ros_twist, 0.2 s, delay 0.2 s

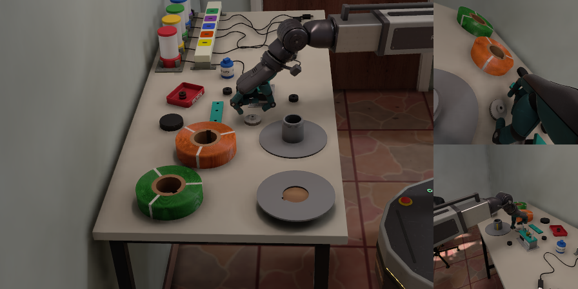R 722 137 28, 0 0 -100, 98 18 0, 28, tips 15 15 109, 15 80 110, 7 36 86, -9 31 78, -18 32 69. Base. Camera 756 1606 954, 4 -82 -57, -100 0 -6

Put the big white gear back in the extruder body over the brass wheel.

twist: {linear: {x: 0.005, y: -0.005, z: -0.001}, angular: {x: 0.00, y: 0.00, z: 0.00}}
gripper: {position: 0.030}
thumb: {thumb_x: 0.000, thumb_y: 0.000, thumb_z: 0.000}
index: {index_x: 0.000, index_y: 0.000, index_z: 0.000}
middle: {middle_x: 0.000, middle_y: 0.000, middle_z: 0.000}
ring: {ring_x: 0.000, ring_y: 0.000, ring_z: 0.000}
little: {little_x: 0.000, little_y: 0.000, little_z: 0.000}
cmd_vel: {linear: {x: 0.000, y: 0.000}, angular: {z: 0.00}}
